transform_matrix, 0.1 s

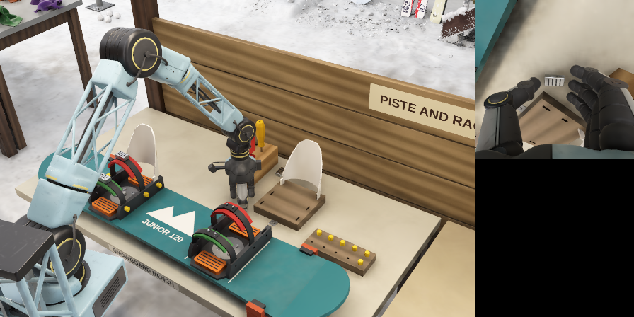R 690 -228 34, -1 0 -100, 92 39 -1, 54, tips 0 -40 176, 30 37 178, 0 37 178, -30 37 178. Base. Camera -652 -810 1239, 75 33 -58, 36 -93 -6
matrix: -0.390 0.921 -0.013 0.690 0.921 0.390 0.003 -0.228 0.008 -0.011 -1.000 0.034; gripper: 0.054; thumb: 0.000 -0.040 0.176; index: 0.030 0.037 0.178; middle: 0.000 0.037 0.178; ring: -0.030 0.037 0.178
base: 0.000 0.000 0.000

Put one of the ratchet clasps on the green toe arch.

matrix: -0.390 0.921 -0.011 0.690 0.921 0.390 0.003 -0.228 0.007 -0.009 -1.000 0.023; ring: -0.030 0.038 0.178
base: 0.000 0.000 -0.001
